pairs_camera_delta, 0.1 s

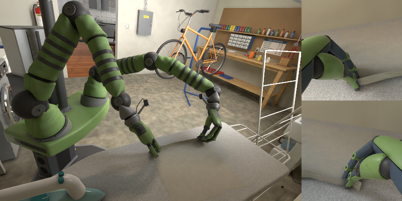R 18 209 631, 34 74 58, 42 43 -80, 0, tips 13 35 146, 25 45 144, 5 49 143. L 247 184 736, -51 84 18, -42 -43 80, 1, tips 14 -30 146, 21 -45 144, 6 -46 143. Camera 1371, 12 -88 -46

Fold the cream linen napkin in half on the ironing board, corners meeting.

R: position x=+0 y=-20 z=-7 rotation rx=+0.0 ry=+0.1 rz=+0.0 thumb thumb_x=+3 thumb_y=+16 thumb_z=-2 index index_x=-4 index_y=-9 index_z=-5 middle middle_x=+0 middle_y=-4 middle_z=-2 | L: position x=+2 y=-21 z=-6 rotation rx=+0.1 ry=+0.0 rz=-0.1 grip=-1 thumb thumb_x=+2 thumb_y=-22 thumb_z=-2 index index_x=-2 index_y=+14 index_z=-7 middle middle_x=+0 middle_y=+7 middle_z=-3
